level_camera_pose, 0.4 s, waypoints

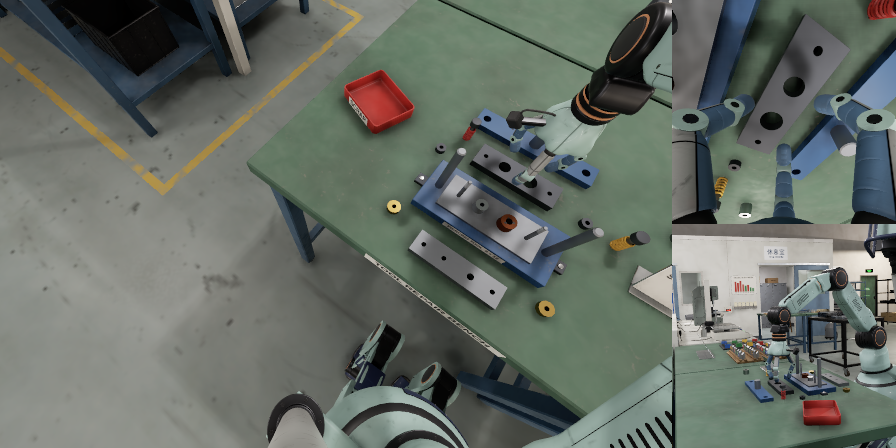R 380 481 314, 3 100 3, 62 -4 78, 68, tips 0 -42 147, 36 21 146, -36 21 146. Base. Camera 534, 0 93 36, 100 0 0
R595620328503600503562496578068t500500500i500500500m500500500 B500500500

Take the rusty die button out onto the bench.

R585618311504600504562495578036t500515497i485491497m517491497
